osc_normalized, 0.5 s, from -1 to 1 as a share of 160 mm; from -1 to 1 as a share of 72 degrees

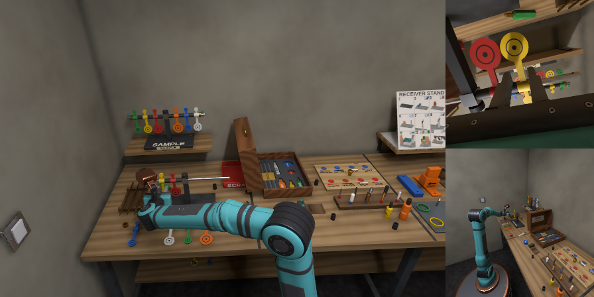R 795 205 136, 85 -49 -19, 50 87 2, 27. Base. Camera -215 454 939, 74 -42 -52, -51 -86 -4

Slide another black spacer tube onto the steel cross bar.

[-0.323, -0.104, 0.313, 0.090, 0.027, -0.117, 0.39, 0.000, 0.000, 0.000]
